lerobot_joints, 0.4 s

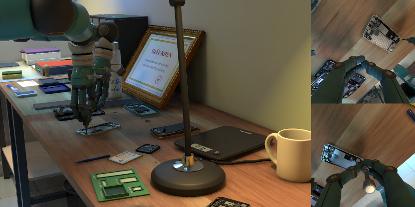R joints 113 57 -87 101 94 -77 -155, 510 -120 63, 0 0 -100, -72 -69 0, 4, tips 0 -11 145, 12 9 146, -12 12 145. L joints 108 27 -70 47 -81 95 -95, 581 20 56, -28 -12 -95, -70 -65 29, 0, tips 0 4 144, 12 -4 146, -12 -5 146. Torso joints 382. Base. Camera 172 -1256 391, 43 87 -25, 90 -45 -2
{"right_j1.pos": 112.7, "right_j2.pos": 57.0, "right_j3.pos": -86.8, "right_j4.pos": 101.4, "right_j5.pos": 93.5, "right_j6.pos": -77.5, "right_j7.pos": -155.2, "right_grip.pos": 3, "right_thumb_x.pos": 0.0, "right_thumb_y.pos": -10.5, "right_thumb_z.pos": 144.5, "right_index_x.pos": 11.5, "right_index_y.pos": 8.7, "right_index_z.pos": 146.1, "right_middle_x.pos": -11.5, "right_middle_y.pos": 12.1, "right_middle_z.pos": 145.4, "left_j1.pos": 107.9, "left_j2.pos": 26.9, "left_j3.pos": -70.0, "left_j4.pos": 46.8, "left_j5.pos": -80.6, "left_j6.pos": 94.9, "left_j7.pos": -94.7, "left_grip.pos": 0, "left_thumb_x.pos": 0.0, "left_thumb_y.pos": 4.2, "left_thumb_z.pos": 144.5, "left_index_x.pos": 11.5, "left_index_y.pos": -3.8, "left_index_z.pos": 146.2, "left_middle_x.pos": -11.5, "left_middle_y.pos": -5.0, "left_middle_z.pos": 145.9, "t1.pos": 381.5, "forward.pos": 0.0, "left.pos": 0.0, "turn_left.pos": 0.0}

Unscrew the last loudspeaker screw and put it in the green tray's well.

{"right_j1.pos": 112.9, "right_j2.pos": 56.9, "right_j3.pos": -86.7, "right_j4.pos": 101.4, "right_j5.pos": 93.7, "right_j6.pos": -77.7, "right_j7.pos": -155.0, "right_grip.pos": 0, "right_thumb_x.pos": 0.0, "right_thumb_y.pos": 2.9, "right_thumb_z.pos": 138.2, "right_index_x.pos": 11.5, "right_index_y.pos": 3.2, "right_index_z.pos": 143.7, "right_middle_x.pos": -11.5, "right_middle_y.pos": -4.1, "right_middle_z.pos": 138.2, "left_j1.pos": 107.9, "left_j2.pos": 26.9, "left_j3.pos": -70.0, "left_j4.pos": 46.8, "left_j5.pos": -80.6, "left_j6.pos": 94.9, "left_j7.pos": -94.7, "left_grip.pos": 0, "left_thumb_x.pos": 0.0, "left_thumb_y.pos": 2.7, "left_thumb_z.pos": 144.0, "left_index_x.pos": 11.5, "left_index_y.pos": -2.6, "left_index_z.pos": 145.6, "left_middle_x.pos": -11.5, "left_middle_y.pos": -4.1, "left_middle_z.pos": 145.5, "t1.pos": 381.6, "forward.pos": 0.2, "left.pos": 0.0, "turn_left.pos": 0.0}
